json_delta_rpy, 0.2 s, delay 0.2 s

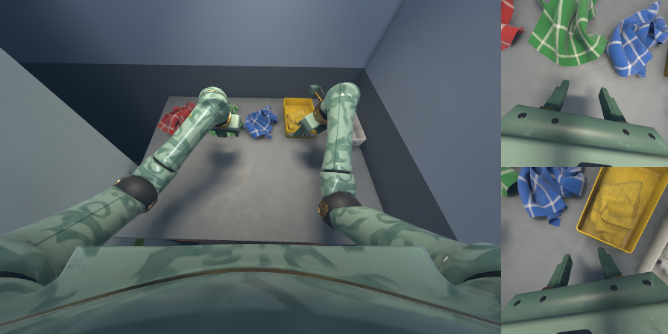R 564 -201 897, 31 21 -93, 57 -82 1, 49. L 561 85 890, 38 -5 -92, -13 -99 0, 57. Base. Head 0 60. Camera 123 0 1384, 50 0 -87, 0 -100 0

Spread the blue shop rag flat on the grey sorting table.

{"right": {"position": {"x": -2.8, "y": -2.0, "z": -2.2}, "rotation": {"roll": 0.1, "pitch": -0.9, "yaw": -6.4}}, "left": {"position": {"x": 4.9, "y": -18.2, "z": -4.0}, "rotation": {"roll": -0.3, "pitch": -0.2, "yaw": -0.8}}}
